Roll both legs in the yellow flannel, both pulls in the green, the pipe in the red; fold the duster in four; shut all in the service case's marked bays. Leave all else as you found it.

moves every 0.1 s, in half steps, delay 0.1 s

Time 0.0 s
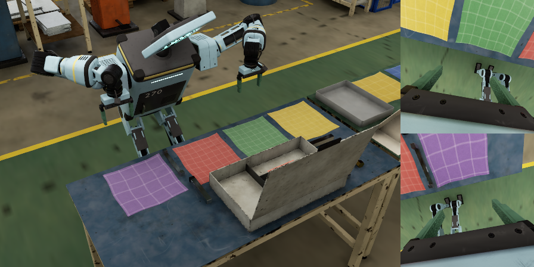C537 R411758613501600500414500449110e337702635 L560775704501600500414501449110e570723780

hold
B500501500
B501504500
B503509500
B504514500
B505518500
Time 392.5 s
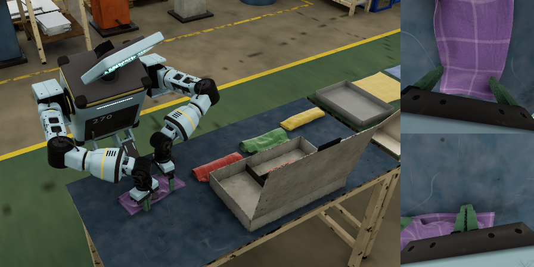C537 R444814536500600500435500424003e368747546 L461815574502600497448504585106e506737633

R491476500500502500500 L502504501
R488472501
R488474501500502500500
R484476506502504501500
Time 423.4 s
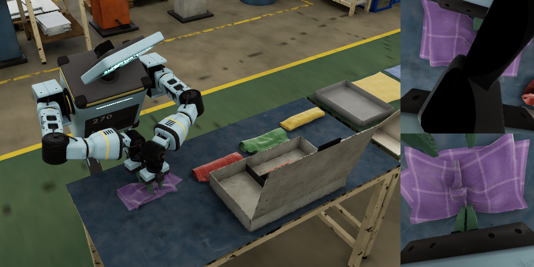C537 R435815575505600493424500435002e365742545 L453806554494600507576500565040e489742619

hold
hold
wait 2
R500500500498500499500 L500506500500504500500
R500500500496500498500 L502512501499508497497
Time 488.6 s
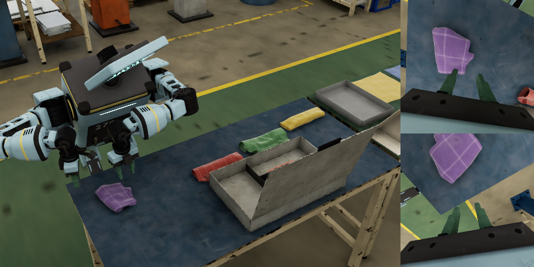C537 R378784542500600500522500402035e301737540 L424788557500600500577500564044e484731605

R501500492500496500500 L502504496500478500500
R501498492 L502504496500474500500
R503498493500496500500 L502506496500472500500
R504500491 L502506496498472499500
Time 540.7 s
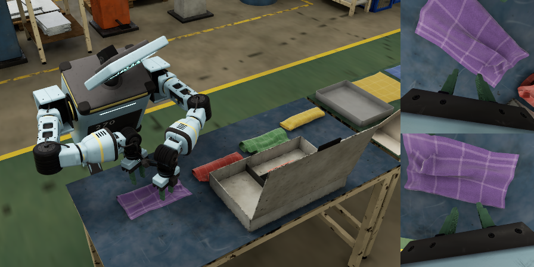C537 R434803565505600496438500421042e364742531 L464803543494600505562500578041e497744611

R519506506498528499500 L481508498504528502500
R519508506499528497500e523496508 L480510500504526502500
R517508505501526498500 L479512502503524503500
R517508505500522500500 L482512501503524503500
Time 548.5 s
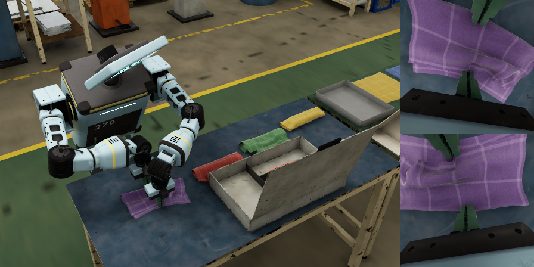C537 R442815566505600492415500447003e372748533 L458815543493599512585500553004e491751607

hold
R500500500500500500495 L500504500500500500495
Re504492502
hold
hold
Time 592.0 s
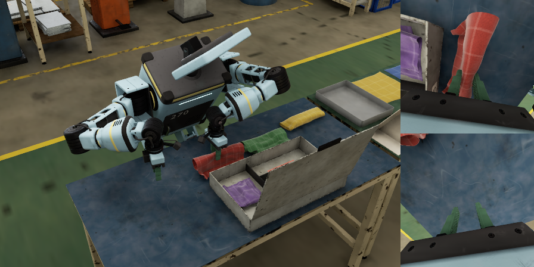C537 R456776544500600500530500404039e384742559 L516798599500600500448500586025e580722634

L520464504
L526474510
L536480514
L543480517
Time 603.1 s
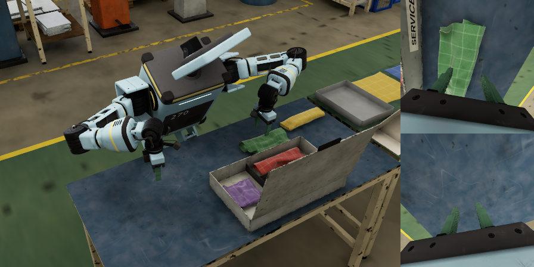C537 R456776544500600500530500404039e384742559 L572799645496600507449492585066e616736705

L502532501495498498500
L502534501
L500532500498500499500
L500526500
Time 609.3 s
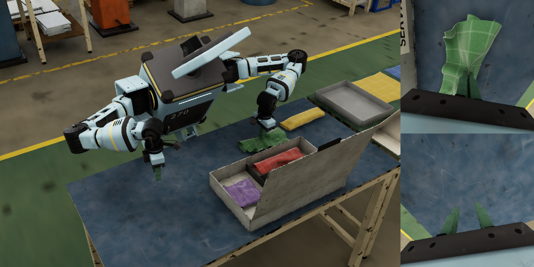C537 R456776544500600500530500404039e384742559 L572809645497600504448496585003e616739705

L501490498
L501488498
L500486500
L500486500
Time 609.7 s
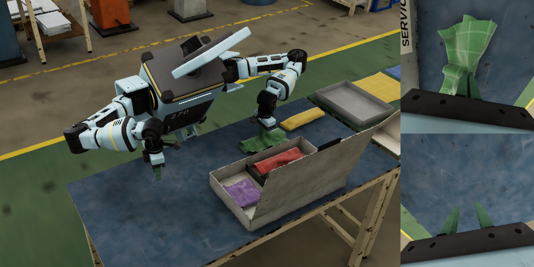C537 R456776544500600500530500404039e384742559 L572807645497600504448496585003e616738705

L501490498
L501494498
L500496500
hold
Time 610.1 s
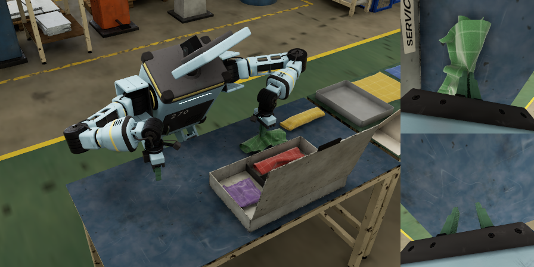C537 R456776544500600500530500404039e384742559 L573805644497600503448496585003e616738705

hold
hold
L503502497
L506506492
L508508488
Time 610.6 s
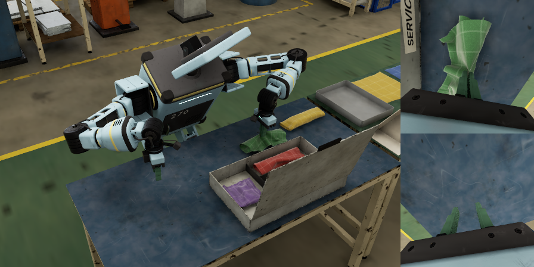C537 R456776544500600500530500404039e384742559 L573805644497600503448496585003e616738705

L508510486
L508510486
L508510486
L508510488
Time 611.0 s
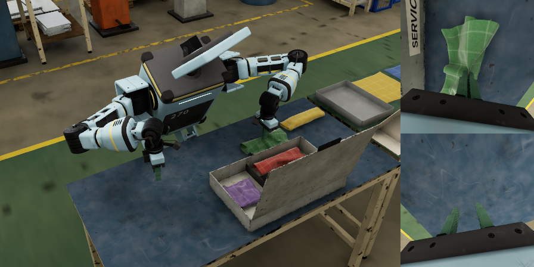C537 R456776544500600500530500404039e384742559 L575807641497600504448496585003e616738703

L507508490501500498510
L505504489501500498505
L504500491500500500507
L505500493
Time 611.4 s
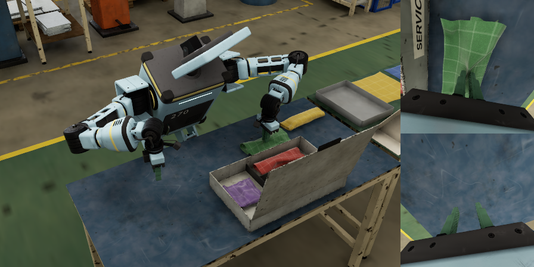C537 R456776544500600500530500404039e384742559 L576808639498600504448496585006e616738701

L504500495500500500512
L502500496
L501498498500500500511
L499490502
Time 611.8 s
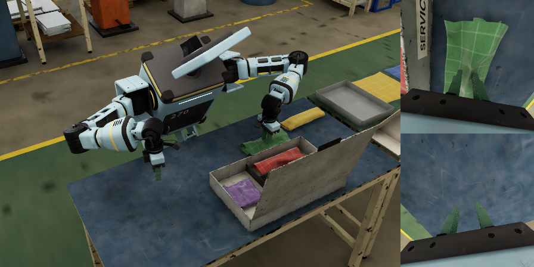C537 R456776544500600500530500404039e384742559 L577808638498600504448495585031e616738700

L498478505500500500510
L493466510e497480512
L492458512500500500505
L492464512
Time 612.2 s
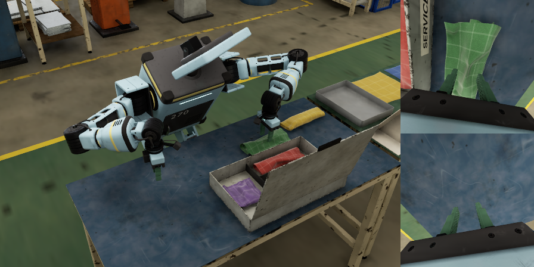C537 R456776544500600500530500404039e384742559 L576803639498600504448496585050e616736702

L494474508
L498486505
hold
hold
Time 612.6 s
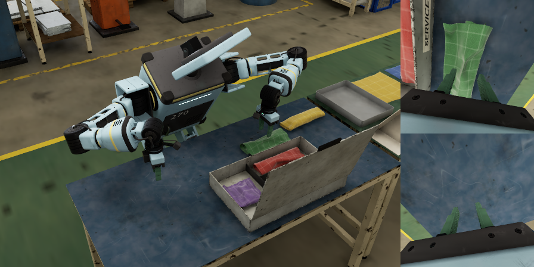C537 R456776544500600500530500404039e384742559 L575798641498600504448495585050e616734704

hold
R505500504
R511502509501498498503 L502500501
R521502518502496496500 L505500504497500501500
R527502527502496495503 L508500508497500501503
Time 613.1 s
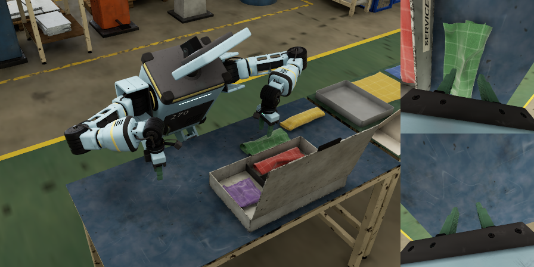C537 R459776546502600501531500405042e385742559 L575798641497600503448496585050e615735705

R538502537503496493500 L509500509497500501500
R547504543504494491500 L509500510497500501500
R553506548504494491500e526494485 L510498511497500503500
R559506555505492489505 L512498512497500503503
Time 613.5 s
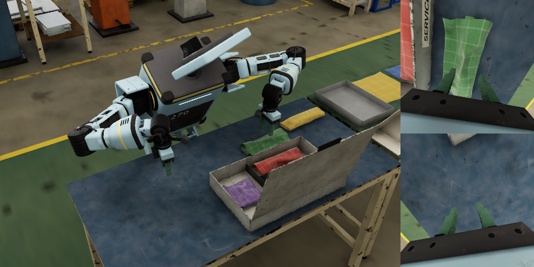C537 R467777554507600503534501406044e388743557 L577798643497600502448497585053e615736709

R565504561506492487500 L513500515497498503500
R570506564508492488503 L513500515497500503500
R574506566508492488500 L513500515497500503500
R576508571506490487500e562500479 L513500515497500501503
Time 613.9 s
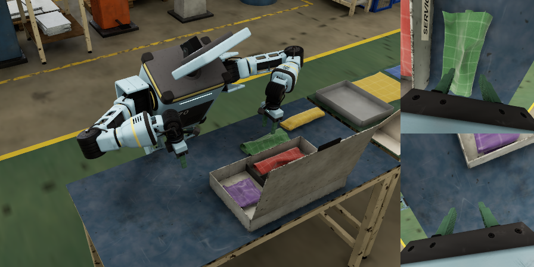C537 R484779569516598509541502409052e401743551 L580798647494600498448498585056e614739718

R576508571506490487500e567500482 L513500515497500501500
R578508572506492487505e577502484 L513498515497500501500
R578510572506492487500e582504488 L514500513497500501500
R578508572506492487500e582502493 L512500512499500502500
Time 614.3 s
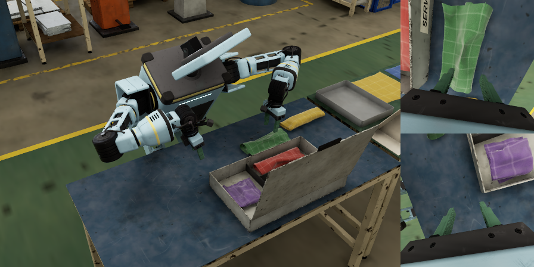C537 R501781585524596514547501412057e418743548 L583797650494600496448500585059e612742724

R574508570505494489500 L510500511499500502500
R571512567504494491503 L508500508
R568512563504494491500 L508502508
R565510560503496493500 L508500506
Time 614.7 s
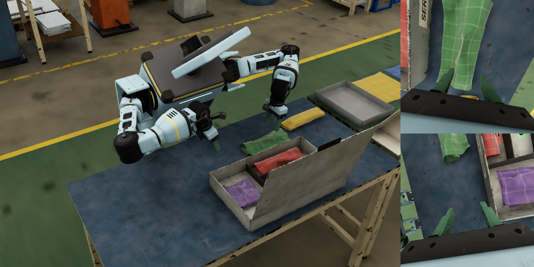C537 R515783598529594517551500414060e432744548 L585797652493600496448500585059e611742727

R559510555502498495500e577500514 L507502505
R556512551502498496500e571496516 L506504507
R551514547 L506504507
R550516546 L507504505
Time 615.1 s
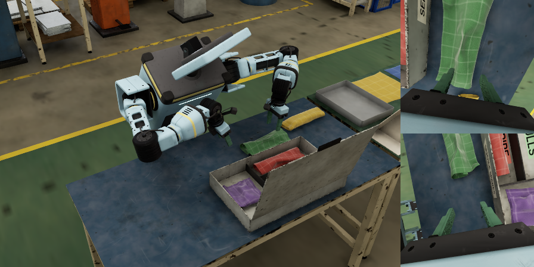C537 R529786611532593519553500415060e453744552 L587798653493600496448500585059e611745729

R550522546 L507506505
R551526547 L507506505
R551530547 L507506505
R551530547 L506508507
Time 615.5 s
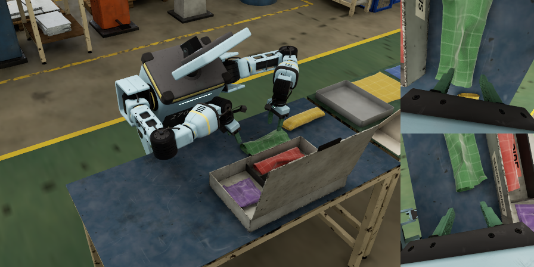C537 R541791622532593519552500415060e468747558 L588799654493600496448500585059e610746731

R547530543 L505508504
R544530539e547510532 L505506504
R537526534e538508528 L505506504
R531520529e531508525 L503506503
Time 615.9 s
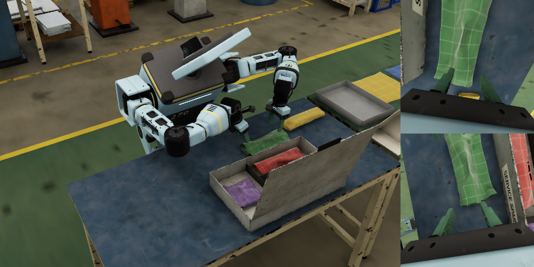C537 R550798630532593519552500415060e478750565 L589801656493600496448500585059e609747733

R522514520 L504504502
R512510512 L502504501
R507506505 L501502503
hold
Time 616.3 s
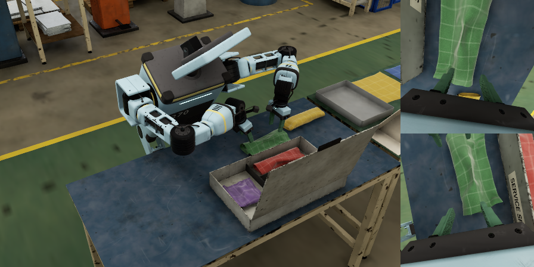C537 R553800633532593519552500415060e481751568 L590802656493600496448500585059e609747733

L500500500
hold
hold
R503504499502500501505 L503504499500500500506
R508510497502500501512 L506508496500500500514
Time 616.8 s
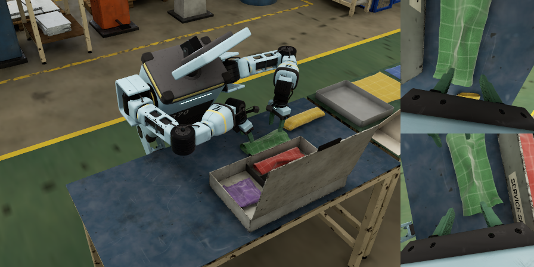C537 R554800633532593519552500415060e482751568 L590802656493600496448500585060e609747733

R511516494 L511514494
R514520493500502500504 L513518495500502500505
R513522495 L511520494
R510522498 L507520494
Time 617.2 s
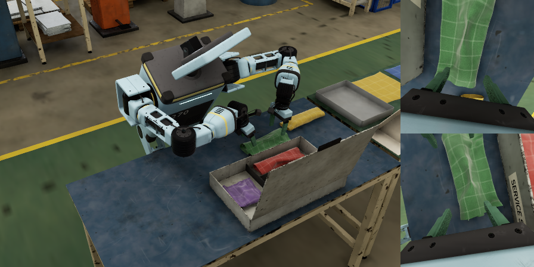C537 R557805632532593520552501414076e483754569 L592806655493600496448500586078e609747732

R507522499 L503520497
R504522502 L502518501
R504522502 L500520500
R504522502 L500522500
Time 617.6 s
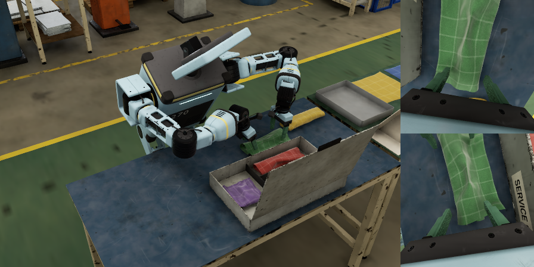C537 R558809632532593520552500414076e483757570 L593810654493600496448500586078e610747732

R502522501 L500520500
R501520503 L500518500
R502514501 L500514500
R502508501 L500510500
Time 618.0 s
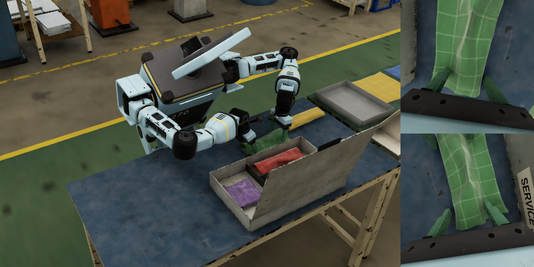C537 R558813633532593520552500414076e483759570 L593814654493600496448500586078e610748731

R500504500
hold
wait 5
R499500502 L499500502
R499500502500500500497 L498500504500500500496
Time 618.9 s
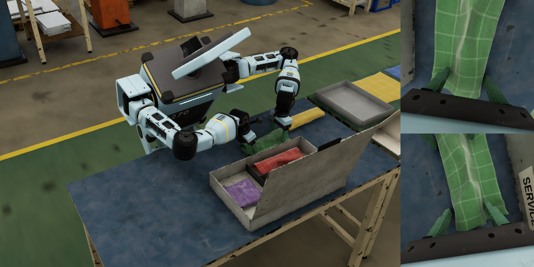C537 R558814633532593520552500414076e483760571 L593815654493600496448500586078e610748731

R498500504
R498500504500500500497 L497500501500500500497
L497500503
R497500503500500500497 L498500504500500500496
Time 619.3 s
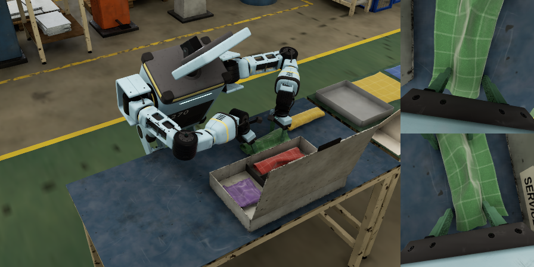C537 R558814633532593520552500414070e483760571 L592815655493600496448500586072e610748732

L498500504
R498500504500500500495 L498500505500500500495
hold
R498500504500500500495 L498500504500500500495
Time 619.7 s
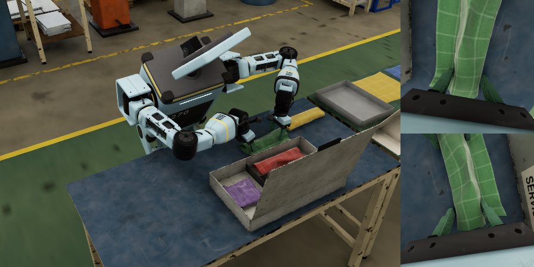C537 R558814634532593520552500414062e483760571 L592815656493600496448500586063e609748733

L497500503
R498500504500500500494e501490498 L497500503500500500492
Re501490498 L498500504500500500494
R499500502
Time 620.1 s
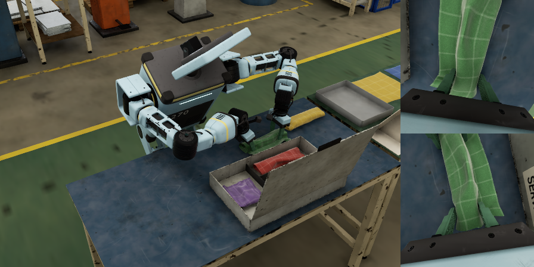C537 R557814634532593520552500414051e484759571 L591815657493600496448500586050e609749733

hold
R500500500500500500491 L500500500500500500490
L500500500500500500490
L499500502500500500490
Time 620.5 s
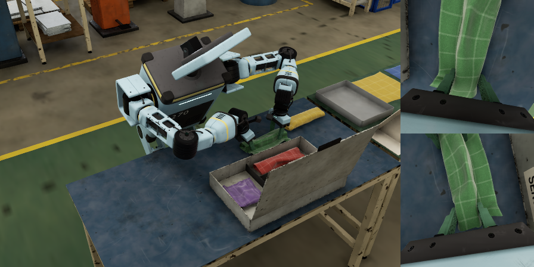C537 R557814635532593520552500414043e484759571 L591815657493600496448500586052e609749734

hold
R500502500500500500490 L500502500500500500490
R500502500498500499490 L500502500500502500490
R499504497498500499490 L501502498498502499490
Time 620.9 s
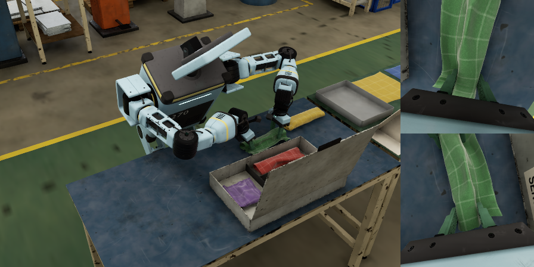C537 R557814635532593521552501415045e484759571 L591814657493600496448499586044e609749734

L503504499498500499500
L503506499
R502508496494502499490
R502508495494502499490
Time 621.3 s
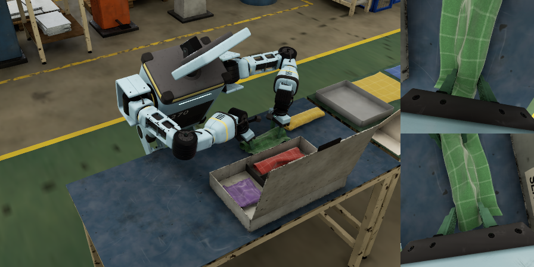C537 R557813635531592522552503415047e483759570 L591814657492600497448498586046e609749733

R502506496494500499490
hold
hold
R502506496495502498500
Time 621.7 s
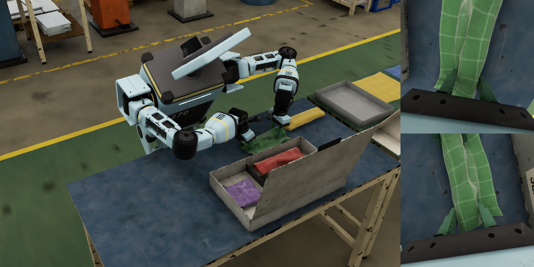C537 R557813635531593522552503415047e483759571 L591814657492600497449499586046e609749733

hold
R502504496496502498490 L503506499498498499490
R501504498497500501490 L499506502500498500490
R500504500497500501490 L499506502500498500490
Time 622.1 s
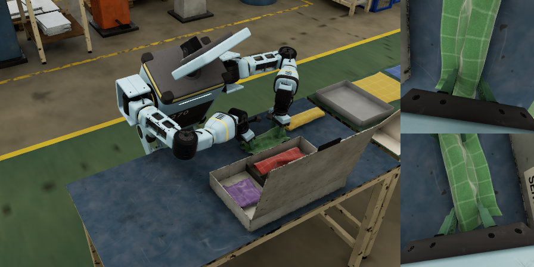C537 R557814635532593521552501414045e484759571 L591814657492600496449500586043e609749734

hold
R500504500498502499500 L501506503500500500500
hold
hold
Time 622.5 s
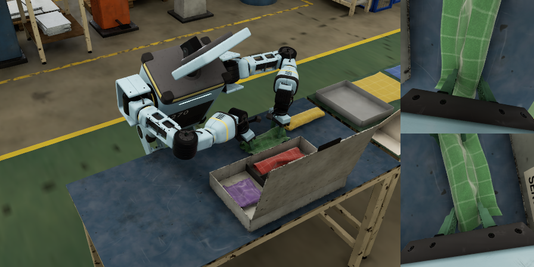C537 R557814635532593520552501415045e484759571 L591814657492600495449500586043e609749734

R500502500 L499502502
R500500500 L499498502
R500496500 L500494500
R501492498 L501488498
R501488498 L503484499
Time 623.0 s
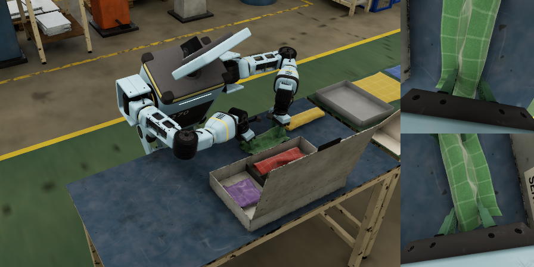C537 R557813635532593521552501415045e484758571 L591813657492600496449499586043e609749734

R501486498 L503482499
R501484498 L501482498
R501480498 L500482500
R501480498 L500482500
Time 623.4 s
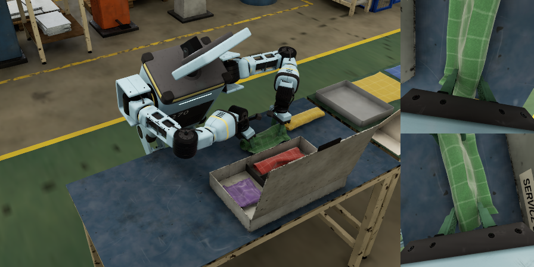C537 R557809635531593520552501415045e484757570 L591809657492600496449499586043e609748734

R501480498 L503482499
R501484498 L501484498
R501486498 L500488500
R501488498 L500490500
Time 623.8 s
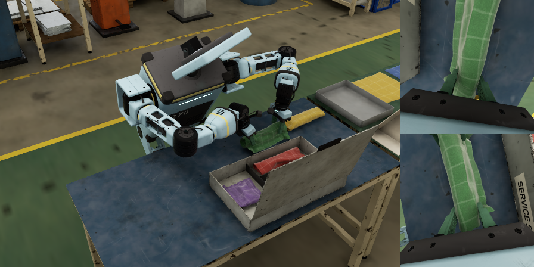C537 R557806634531593520552501415045e484755570 L591806656492600496449499586043e609748734

R501492498
L502498501
hold
hold
R500494496 L502494496
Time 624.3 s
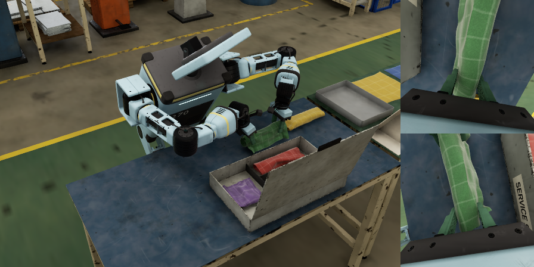C537 R557805634531593520552501415045e484754570 L592805656492600496449499586043e609748734

R501488494 L502488495
R503480488 L504482491
R506476485 L506476485
R508470482 L508470482
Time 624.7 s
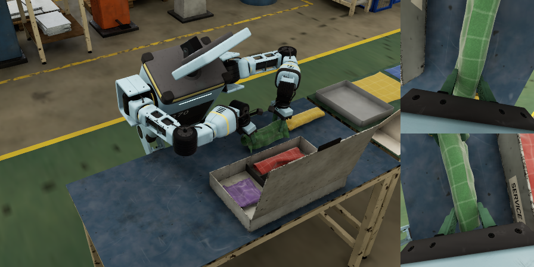C537 R558802633531593520552501415045e484753570 L592802655492600496449499586043e609747733

R507466479 L509468480
R508466477 L510468478
R509468475 L511468476e506480476
R511474476 L511474474e506480476
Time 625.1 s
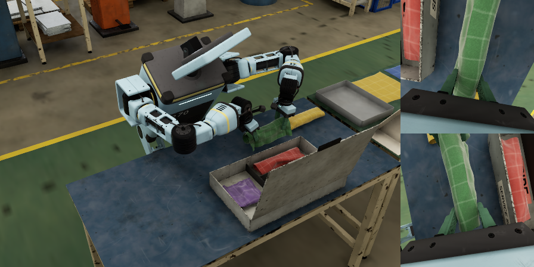C537 R560794628531593520552501414045e482749569 L594794650491600496449499586043e611743727

R509478475 L511480476499500497500e506484476
R509484475498502499500 L511484476e506488476
R510486474 L511486474e505482474
R511490470496502498500 L511490470e507486475
